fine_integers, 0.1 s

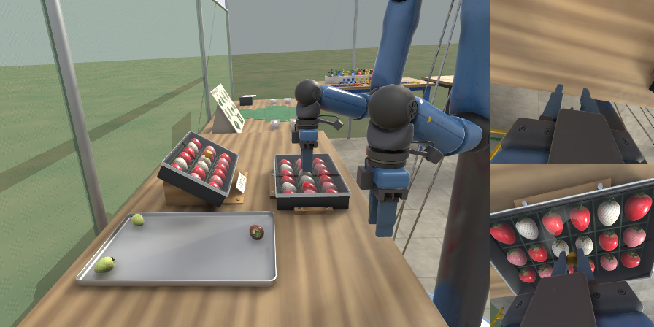R 403 1 66, 0 0 -100, 0 -100 0, 21. L 306 388 90, 0 0 -100, 0 -100 0, 36. Base. Camera 508 954 421, 8 -94 -34, -100 -7 -5
40275,90,6566,-31396,23,-24,2079,30560,38821,8983,-31403,6,6,3640,0,0,0

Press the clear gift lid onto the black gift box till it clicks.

40254,108,6489,-31395,19,-47,1485,30485,38812,8976,-31403,6,-6,3640,-7,-1,-1
